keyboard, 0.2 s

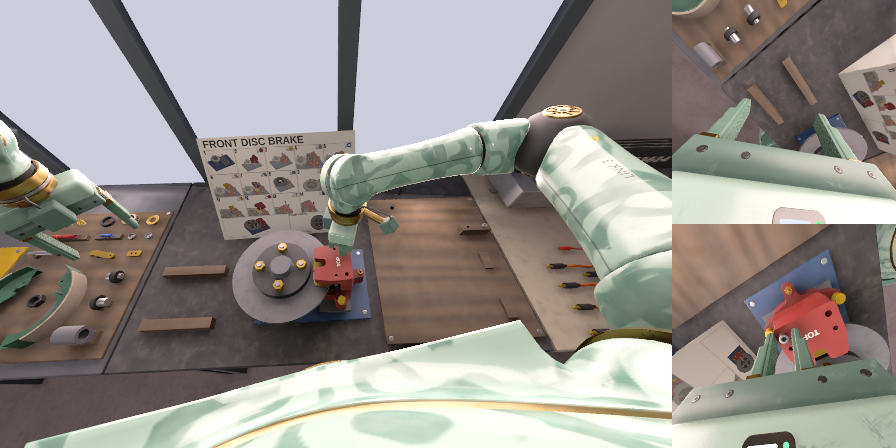R 21 459 269, 0 100 -1, -23 -1 -97, 22. L -439 355 227, 0 100 0, 72 0 69, 89. Base. Head -12 54. Camera 601, 0 81 59, 100 0 0

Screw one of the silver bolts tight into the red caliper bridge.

R> d1 q3 x22
